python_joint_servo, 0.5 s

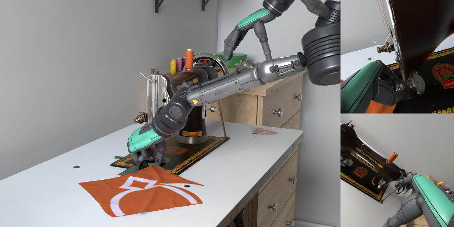R joints 121 14 -76 93 68 -98 75, 546 56 243, 0 0 -100, 100 0 0, 96, tips 15 -12 123, 21 106 124, 4 106 125, -13 107 122, -28 104 102. L joints -55 124 46 73 132 -25 7, 692 350 5, 5 -41 -91, -99 -11 -1, 6, tips 16 -31 124, 16 -60 126, 7 -44 63, -10 -43 56, -22 -42 51. Torso joints 122. Camera 126 1478 399, 41 -89 -21, -91 -42 1
right.servo_j([2.120, 0.253, -1.334, 1.629, 1.192, -1.716, 1.303])
right.gripper.move(0.096)
right.move_thumb(0.015, -0.012, 0.123)
right.move_index(0.021, 0.106, 0.124)
right.move_middle(0.004, 0.106, 0.125)
right.move_ring(-0.013, 0.107, 0.122)
right.move_little(-0.028, 0.104, 0.102)
left.servo_j([-0.953, 2.164, 0.798, 1.273, 2.308, -0.434, 0.115])
left.gripper.move(0.006)
left.move_thumb(0.016, -0.031, 0.124)
left.move_index(0.016, -0.060, 0.126)
left.move_middle(0.007, -0.044, 0.063)
left.move_ring(-0.010, -0.043, 0.056)
left.move_little(-0.022, -0.042, 0.051)
torso.move(0.122)

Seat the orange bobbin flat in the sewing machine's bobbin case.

left.servo_j([-0.945, 2.163, 0.792, 1.279, 2.302, -0.438, 0.122])
left.gripper.move(0.012)
left.move_thumb(0.016, -0.027, 0.125)
left.move_index(0.015, -0.064, 0.126)
left.move_middle(0.007, -0.044, 0.064)
left.move_ring(-0.011, -0.042, 0.056)
left.move_little(-0.022, -0.042, 0.052)
